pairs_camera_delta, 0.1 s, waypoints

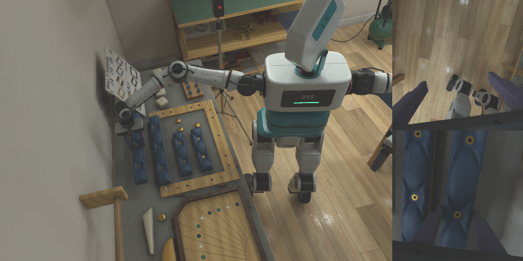R -300 73 1502, 10 63 77, -97 22 -6, 57. L 768 118 1194, 10 63 77, -84 47 -28, 128. Base. Camera 1242, -10 -64 -76

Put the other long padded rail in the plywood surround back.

R: position x=+20 y=-10 z=-22 rotation rx=-0.8 ry=-0.1 rz=+0.2 grip=-10 | L: position x=+1 y=-1 z=+0 rotation rx=-0.3 ry=+0.3 rz=+0.5 | base forward=+0 left=+0 turn_left=+0.0
